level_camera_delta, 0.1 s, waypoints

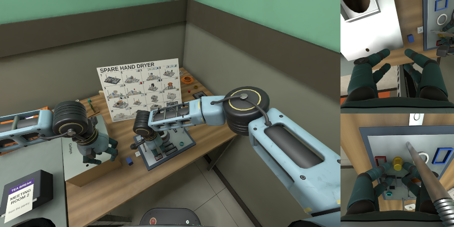R -61 597 280, 13 99 7, -49 0 87, 23, tips 19 -20 131, 19 20 131, -19 18 131, -19 -18 131. L -237 479 193, 0 100 0, 97 0 26, 29, tips 19 23 131, 19 -22 131, -19 -23 131, -19 23 131. Base. Camera 1461, 0 77 63, 100 0 0

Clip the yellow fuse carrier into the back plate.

R499500501500498501501t500499501i500499500m500502500r500499500 L500500500500500501501t500501500i500500500m500500500r500500500 B500500501
